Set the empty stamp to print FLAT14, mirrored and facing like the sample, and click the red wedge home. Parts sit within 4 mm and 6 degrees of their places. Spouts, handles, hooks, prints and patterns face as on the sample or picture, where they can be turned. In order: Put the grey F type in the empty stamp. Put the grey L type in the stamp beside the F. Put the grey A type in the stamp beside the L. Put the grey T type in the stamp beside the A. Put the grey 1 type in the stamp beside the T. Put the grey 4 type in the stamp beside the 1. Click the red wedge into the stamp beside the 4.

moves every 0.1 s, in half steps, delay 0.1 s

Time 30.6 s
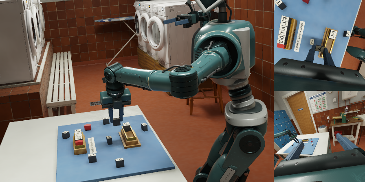C515 R541547752410508457457501590110e601616767 L476622601493595531598500522027e532570530

L542524544
L527530526500502500500
L510526512
L503520505e495498503
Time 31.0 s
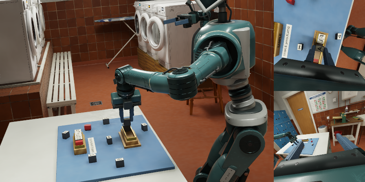C515 R541547752410508457457501590110e601616767 L482626607494595531598500519027e532571531

L500514500
L498506498
L500504498
L500502500
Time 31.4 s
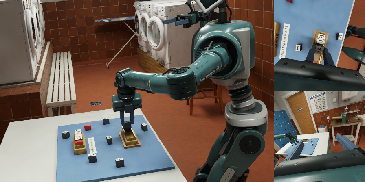C515 R541547752410508457457501590110e601616767 L482629608494595531598500519027e531571531

hold
hold
L500504500
L500508500500502500500
L500512502
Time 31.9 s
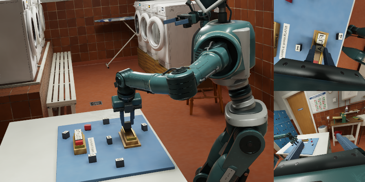C515 R541547752410508457457501590110e601616767 L482629608494595531598500519027e531571531

L500512502
L500512500
L500512500
L499510504
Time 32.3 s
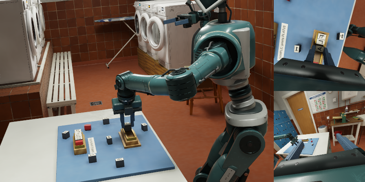C515 R541547752410508457457501590110e601616767 L482632608494595531598500518027e531572531

L499510506
L499510504
L500510500
hold
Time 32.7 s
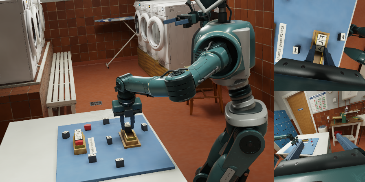C515 R541547752410508457457501590110e601616767 L482634609494595531598500518027e530572532

hold
hold
L500502500500500500510
L500500500500500500508
hold
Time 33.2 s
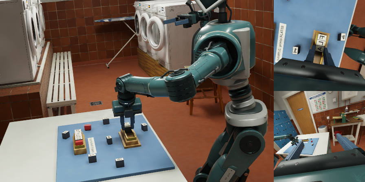C515 R541547752410508457457501590110e601616767 L482634609494595531598500518027e530573532

L500496500500500500511
L500488500
L498478500
L483466503500496500500
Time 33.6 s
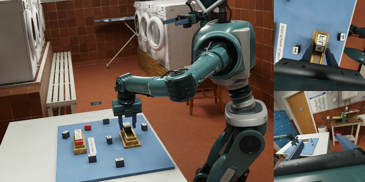C515 R541547752410508457457501590110e601616767 L482633609494595532598500518046e530572532

L464460507500490500500
L443468510500480500500
L426480513502470500500
L415488515502464500500
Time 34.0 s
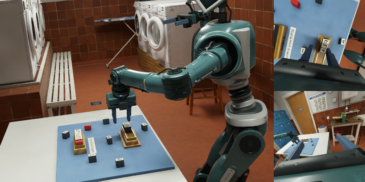C515 R541547752410508457457501590110e601616767 L474626610491595531596500527046e527572534

L413494514502462500500
L415498515502462502500
L415500515502462502500e461502541
L413500514502462502500e460498545
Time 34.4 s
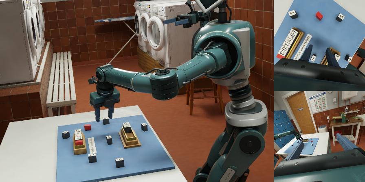C515 R541547752410508457457501590110e601616767 L456624613483594529585500552046e517573543

L411500514501462504500
L413502514501462504500
L415504515502462502500
L418512513502462502500
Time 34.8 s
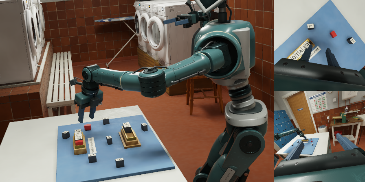C515 R541547752410508457457501590110e601616767 L437625616474594524567500574046e508573554

L422522512502464502500
L436534511499472504500
L456542507500482502500
L477538503500492502500
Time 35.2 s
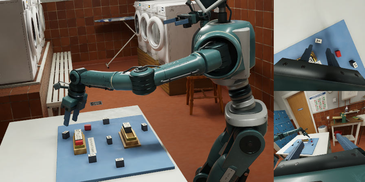C515 R541547752410508457457501590110e601616767 L421629619467593517546500589046e501575568

L492526500500498502500
L498512500
L500504498
hold
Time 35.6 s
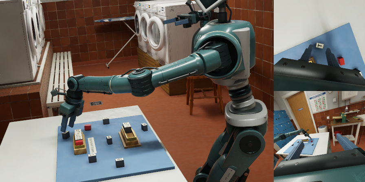C515 R541547752410508457457501590110e601616767 L418635620466593516543500590046e500578572

hold
hold
L497514504500500500495
L493526505500502500500
L492528507
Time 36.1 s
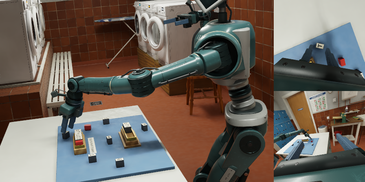C515 R541547752410508457457501590110e601616767 L417637620466593516543500590041e500578572

L493522505
L496514501
hold
L500500502
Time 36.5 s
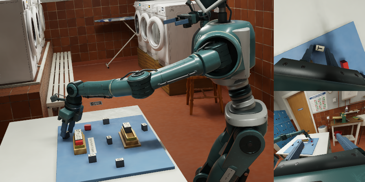C515 R541547752410508457457501590110e601616767 L416641621466593516544500590041e499580575

hold
hold
hold
L500500500500500500460
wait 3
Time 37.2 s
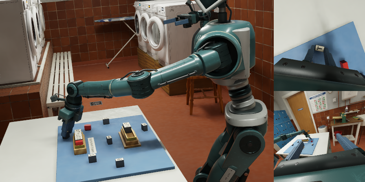C515 R541547752410508457457501590110e601616767 L416641621466593516544500590027e499580575

hold
hold
L500494500
L500484500
L502464498
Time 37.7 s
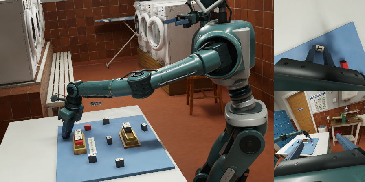C515 R541547752410508457457501590110e601616767 L416640621466593516544500590027e499580575

L507442497500504500500
L520432494500512500500
L539434490500522500500
L559444484500530500500
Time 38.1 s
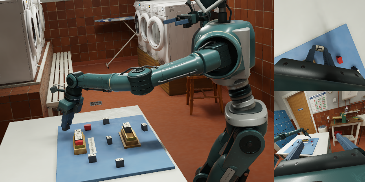C515 R541547752410508457457501590110e601616767 L418630620467593517547501588027e500576571

L576462479500534498500
L587476477500536498500
L591490476500536498500
L593498477500538498500
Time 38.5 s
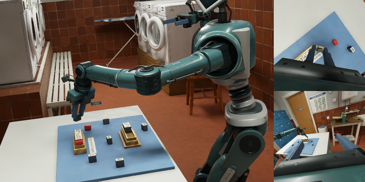C515 R541547752410508457457501590110e601616767 L433620616472593524567501574027e507573555

L591502476500538498500e552490437
L593502477500538498500
L593502477500536498500
L591504476500536498500
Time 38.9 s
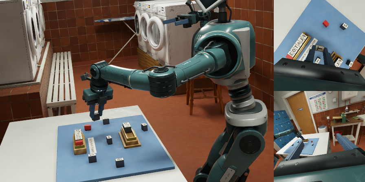C515 R541547752410508457457501590110e601616767 L453620611480593531585501553027e518571541

L591506476500538498500
L589510476500536500500
L582516478500530500500
L567524483500520498500
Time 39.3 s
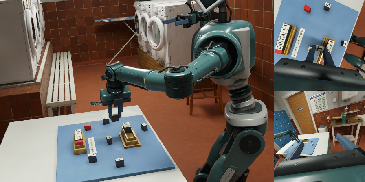C515 R541547752410508457457501590110e601616767 L473621605489593535596501528027e531570531

L541532488500510498500
L520532494
L509526498
L502516500
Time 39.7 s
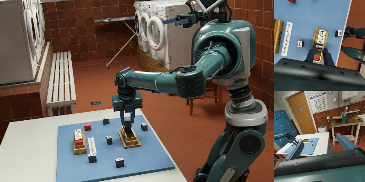C515 R541547752410508457457501590110e601616767 L483627603493593537598500519027e538569528

L498510500
L498506500
hold
hold
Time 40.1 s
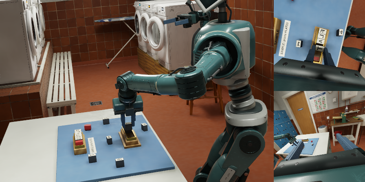C515 R541547752410508457457501590110e601616767 L483629603493593536598500519027e538570528

hold
L500504502
L497508504
L497512504
L500512500
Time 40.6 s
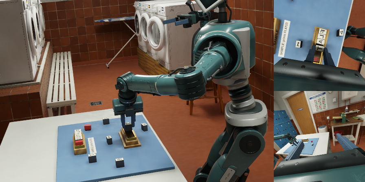C515 R541547752410508457457501590110e601616767 L483630603493593537598500519027e537570528

L500512500
L500512500
L499512504
L499512506
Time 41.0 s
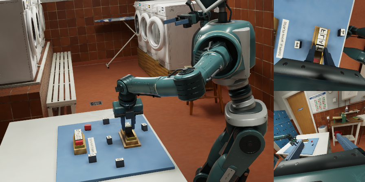C515 R541547752410508457457501590110e601616767 L483633603493593536598500519027e537571528

L499510504
L500508502
hold
L500506500
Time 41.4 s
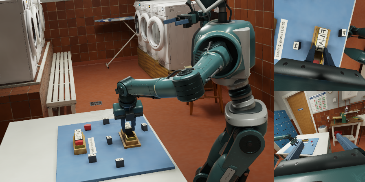C515 R541547752410508457457501590110e601616767 L483635604493593537598500519027e536572529

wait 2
L500502500500500500510
L500500500500500500508
hold
L500496500500500500511
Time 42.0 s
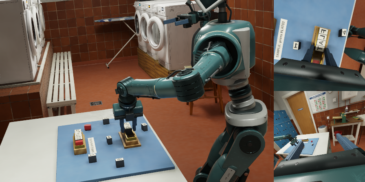C515 R541547752410508457457501590110e601616767 L483635604493593537598500519034e536572529

L500488500
L500480500
L496472499500506500500
L490468498500512500500
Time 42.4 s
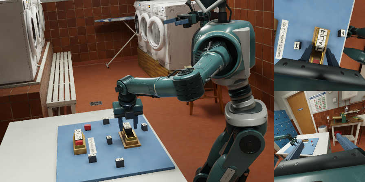C515 R541547752410508457457501590110e601616767 L483633604493593537598500519045e536571528

L486476497498522500500
L484486497498530500500
L481492494500534500500
L481494494500536500500
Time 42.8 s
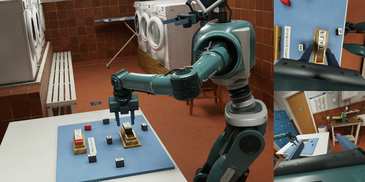C515 R541547752410508457457501590110e601616767 L480627603499593536600500504045e533571530

L481496494498536502500e472500519
L480498496498536502500e472496519
L478498495498538502500e471502521
L479498494498536500500
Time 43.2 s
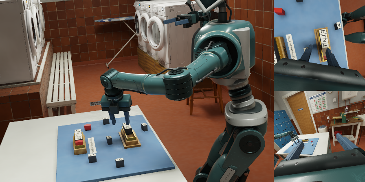C515 R541547752410508457457501590110e601616767 L476626602508593535597500476045e528571534

L479500494498536500500
L479500494498538502500
L481500494498536502500
L481500494500536502500
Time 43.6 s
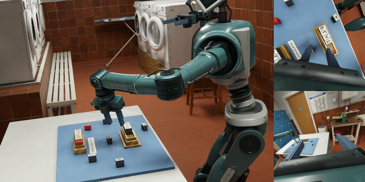C515 R541547752410508457457501590110e601616767 L471626601518594530587500450045e521573539

L479502494500536502500
L479504494498536502500
L480506496498536502500
L480508496500538502500
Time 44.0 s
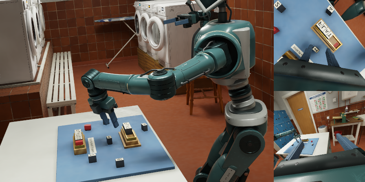C515 R541547752410508457457501590110e601616767 L467627600524594523570500428045e516574544

L483510494500538502500
L483510494498536502500
L484512497498534502500
L488516498500534502500
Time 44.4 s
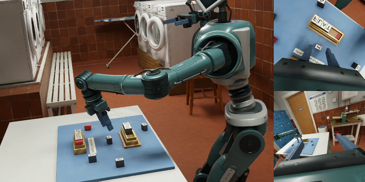C515 R541547752410508457457501590110e601616767 L463629598529595515547500412045e511574550

L491520496500530502500
L493522496500522502500
L496520499500512500500
L498518500
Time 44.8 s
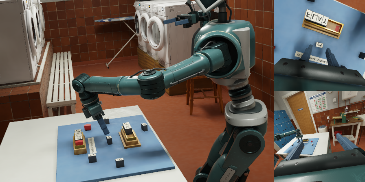C515 R541547752410508457457501590110e601616767 L461632598530595508527500404045e508576554

L500512500
hold
hold
hold
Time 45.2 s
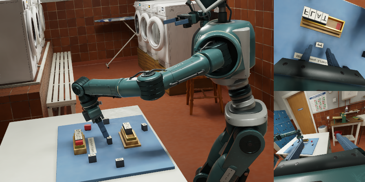C515 R541547752410508457457501590110e601616767 L460635598531595508525500403045e508577555

L506512501500498500495
L509524504
L512528502
L508524502
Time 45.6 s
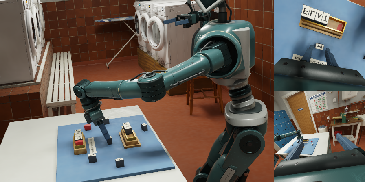C515 R541547752410508457457501590110e601616767 L462638598531595508526500403040e508578555

L504514501
L502504500
hold
L500500500
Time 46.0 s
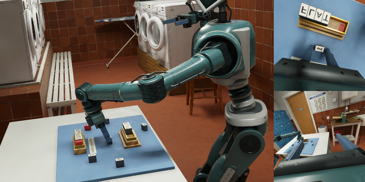C515 R541547752410508457457501590110e601616767 L463641598531595508526500403040e509579554

hold
hold
L500500500500500500460
hold
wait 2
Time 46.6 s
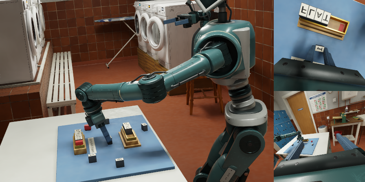C515 R541547752410508457457501590110e601616767 L463641598531595508526500403027e509579554

hold
hold
L500494500
L500482500
L500468500500496502500
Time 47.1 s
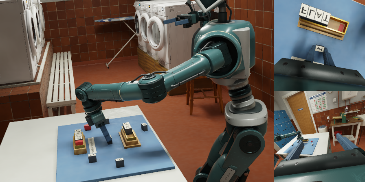C515 R541547752410508457457501590110e601616767 L463640598531595508526500403027e509579554

L502454500500488500500
L504454501500480500500
L504464501500470500500e510480482
L506474499500464500500
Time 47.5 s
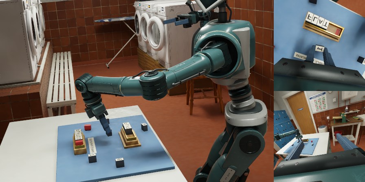C515 R541547752410508457457501590110e601616767 L463631599529595511536500407027e510576552

L506478499500462498500
L508480500500462498500
L510480500500464500500
L513482499500462500500
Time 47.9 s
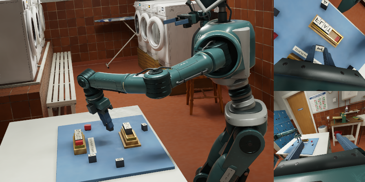C515 R541547752410508457457501590110e601616766 L465626598524595519564499423027e514573546

L516484501500462500500
L518486500500464500500
L518488500500464500500
L520492500502462500500
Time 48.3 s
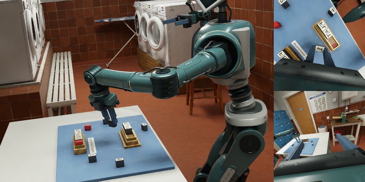C515 R541547752410508457457501590110e601616766 L468623598518595525581500441027e518572541

L522494501500462500500
L523496499500464498500
L523498499500462498500
L523500499500462500500
